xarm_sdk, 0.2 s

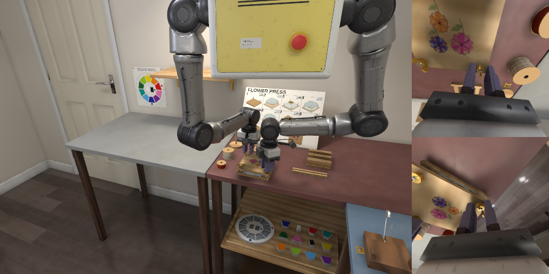R 173 -25 63, 0 0 -100, -88 -48 0, 20. L 306 61 64, 0 0 -100, 27 96 0, 20. Base. Camera -744 15 633, 88 21 -43, 21 -98 -5
right.set_servo_cartesian([173.3, -24.9, 62.9, -179.8, -0.1, -61.1])
right.set_gripper_position(177)
left.set_servo_cartesian([305.7, 61.1, 63.6, -179.8, -0.1, 164.1])
left.set_gripper_position(181)
base.move(0.0, 0.0, 0.0)

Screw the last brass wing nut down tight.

right.set_servo_cartesian([173.6, -24.1, 62.7, -180.0, 0.0, -57.7])
left.set_servo_cartesian([305.7, 61.1, 62.1, -179.7, -0.1, 167.5])
base.move(0.0, 0.1, 0.0)
